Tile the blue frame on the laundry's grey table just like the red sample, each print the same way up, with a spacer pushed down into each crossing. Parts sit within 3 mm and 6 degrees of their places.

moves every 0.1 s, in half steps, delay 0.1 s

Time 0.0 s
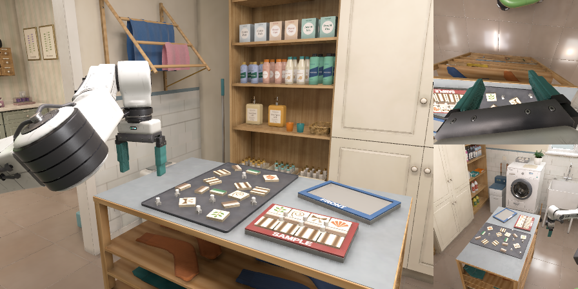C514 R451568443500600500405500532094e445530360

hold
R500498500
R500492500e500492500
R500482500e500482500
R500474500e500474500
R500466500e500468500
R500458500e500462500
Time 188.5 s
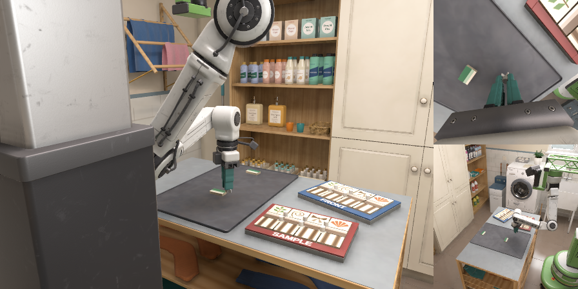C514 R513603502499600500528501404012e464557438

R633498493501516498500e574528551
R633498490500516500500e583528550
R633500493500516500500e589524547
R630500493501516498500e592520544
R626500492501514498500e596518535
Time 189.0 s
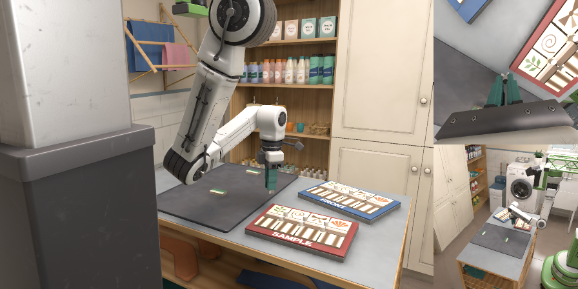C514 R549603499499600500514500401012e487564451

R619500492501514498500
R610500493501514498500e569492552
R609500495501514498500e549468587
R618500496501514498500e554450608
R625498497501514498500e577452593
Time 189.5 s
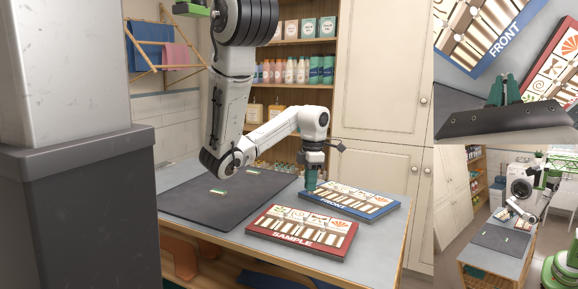C514 R579603496499600500501500400012e506559469

R626498495501514498500e595458567
R619500495501514496500e596464545
R604504498501512496500e587466531
R581512499500510497500e571474516
R552526501501506498500
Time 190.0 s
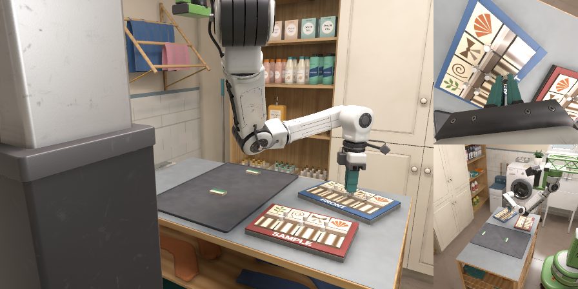C514 R610604494499600500489500401012e530550480

R525528504
R506516505
hold
hold
hold
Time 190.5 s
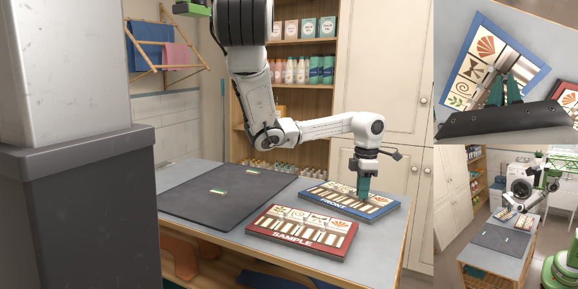C514 R614609494500600501487501401012e532550480

hold
hold
hold
R500500500
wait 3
R500502500
R500506500
R500510500
R500510500
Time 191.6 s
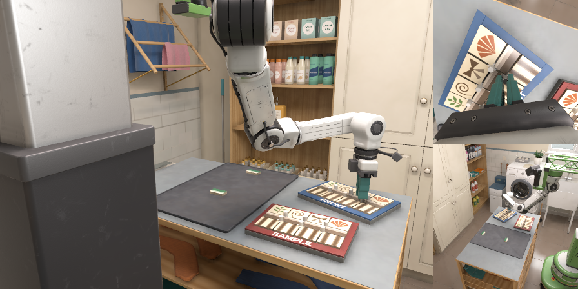C514 R615610494500600501487501401012e532550480

R500510500500502500500
R500508500
R500508500
R500508500
R500506500
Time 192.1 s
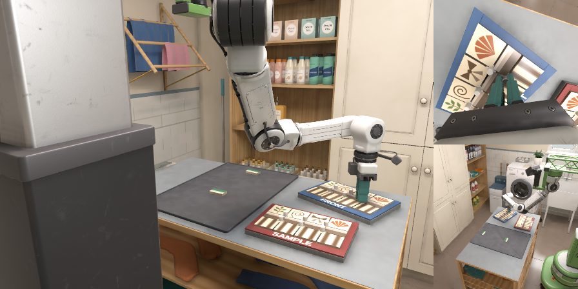C514 R615612494500600501486501401012e533550479

hold
hold
R500500500
hold
hold
hold
R500500500500500500510
R500500500500500500506
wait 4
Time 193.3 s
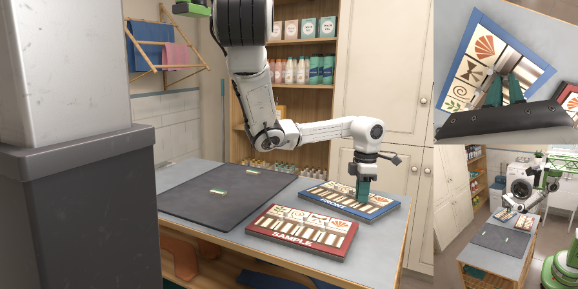C514 R615612494500600501486501401018e533550479

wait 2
R500476500
R500452500500500500540
R502432501500500500540
R508422503500500500540
R520410513500500500540
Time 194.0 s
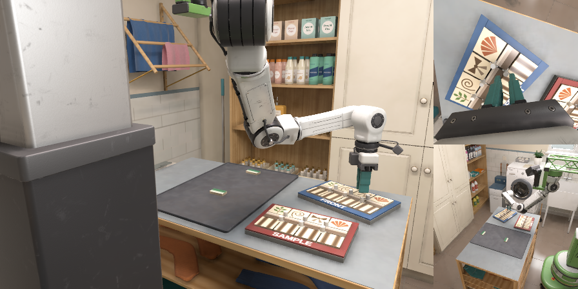C514 R615599495500600501486501401018e533547483

R533404520499500502540e538444543
R539410522499500502540e542434547
R538422523500500500540
R530440517498500499540
R523456512498500499540
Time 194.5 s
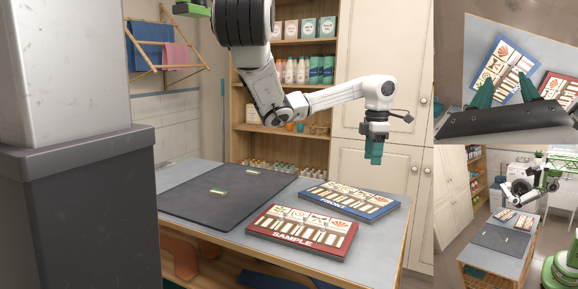C514 R624578500500600500486500401064e543533492

R511476508
hold
hold
R500500500
hold
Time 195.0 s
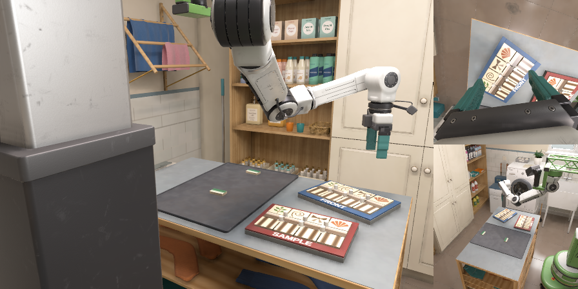C514 R626575501500600500486500401094e544531493

hold
hold
hold
hold
hold
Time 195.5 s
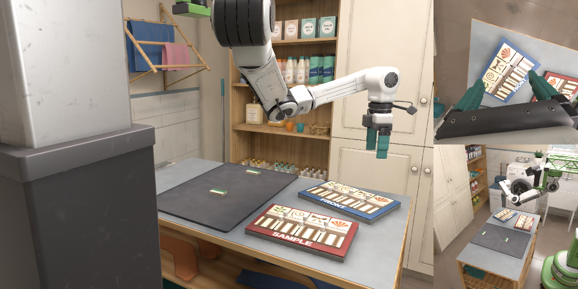C514 R626575501500600500486500401094e544531493

hold
